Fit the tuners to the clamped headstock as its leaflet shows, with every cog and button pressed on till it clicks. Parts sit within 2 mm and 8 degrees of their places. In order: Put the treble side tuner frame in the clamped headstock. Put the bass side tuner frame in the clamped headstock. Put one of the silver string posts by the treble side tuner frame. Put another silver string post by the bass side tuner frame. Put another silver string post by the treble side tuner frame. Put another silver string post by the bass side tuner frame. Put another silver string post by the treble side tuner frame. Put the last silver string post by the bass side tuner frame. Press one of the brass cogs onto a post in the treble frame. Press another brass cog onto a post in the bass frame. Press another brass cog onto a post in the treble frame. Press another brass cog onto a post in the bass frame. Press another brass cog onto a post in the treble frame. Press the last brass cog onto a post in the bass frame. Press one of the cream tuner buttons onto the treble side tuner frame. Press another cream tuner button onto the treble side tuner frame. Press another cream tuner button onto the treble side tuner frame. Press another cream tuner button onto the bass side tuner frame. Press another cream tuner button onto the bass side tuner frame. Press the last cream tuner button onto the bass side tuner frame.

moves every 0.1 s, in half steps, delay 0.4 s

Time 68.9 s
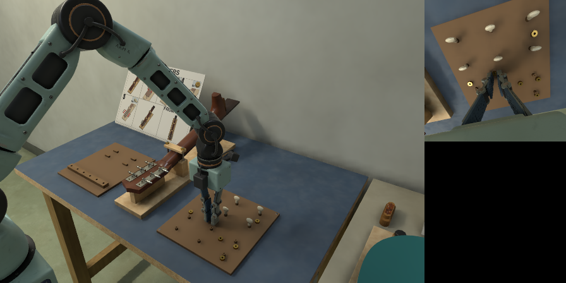C530 R495665430500600499581500441011e440530409

R494456503
R476442519
R456440535
R439444551
R428452559
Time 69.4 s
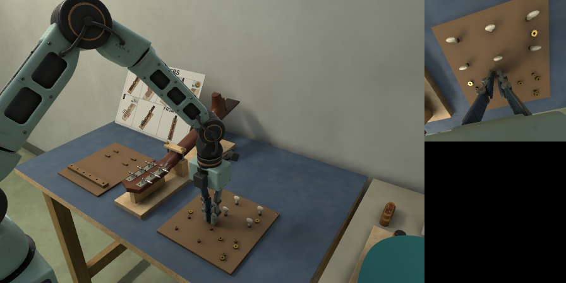C530 R495664430500600499581500442011e439529408

R425458560
R422462560502500501500e444482504
R421468562
R420472564
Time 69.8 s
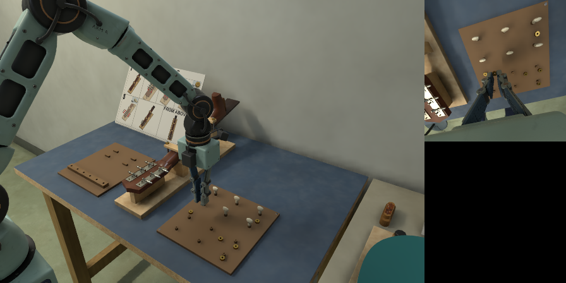C530 R486651437500600499581500441011e429521407

R423478563
R432488554
R454502539
R475514521
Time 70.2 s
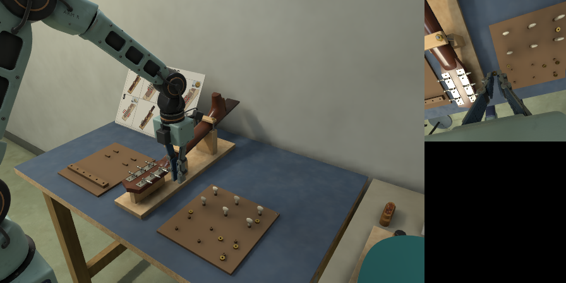C530 R469642451500600500581500441011e416517407

R491512509
hold
hold
hold
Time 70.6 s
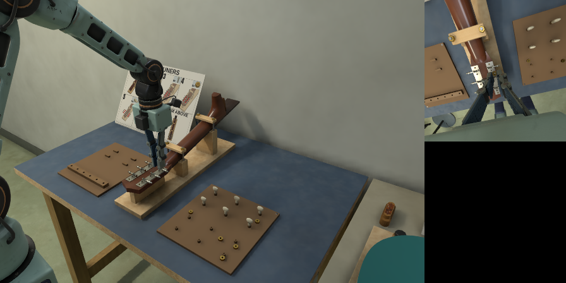C530 R455640462501600499581499441011e408516410

hold
hold
hold
R498508499
R498516499
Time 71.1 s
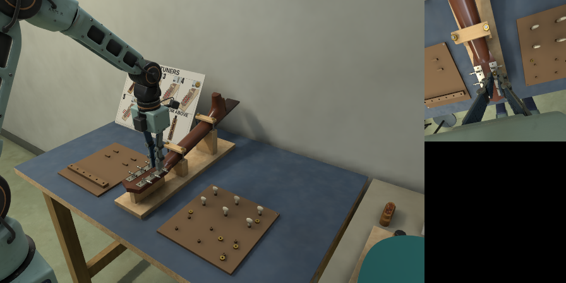C530 R454641464500600500581500441011e408517410

R500518500
R500514500
R500510500
R500510500
hold
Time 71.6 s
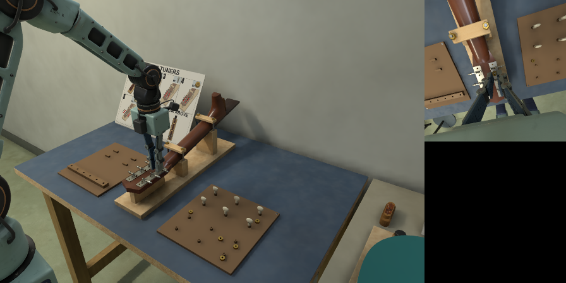C530 R453643463500600500581500442011e409518411

hold
hold
R500502500
R500500500500500500514
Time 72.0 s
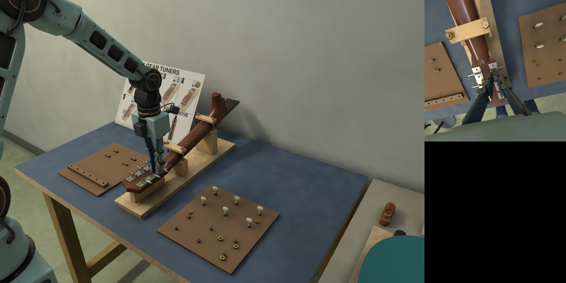C530 R453645464500600500581500441011e409519412

R500500500500500500508
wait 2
R502496501
R503484499
R505470496
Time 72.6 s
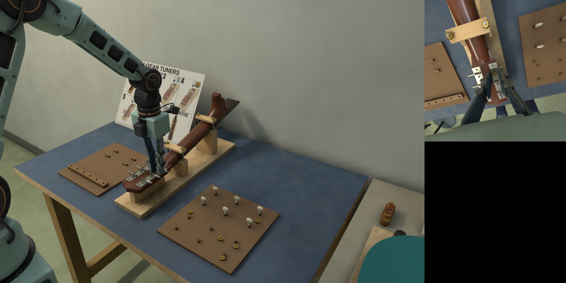C530 R453645464500600500581500441019e409519412

R515472481
R531484464
R549498447
R560508435
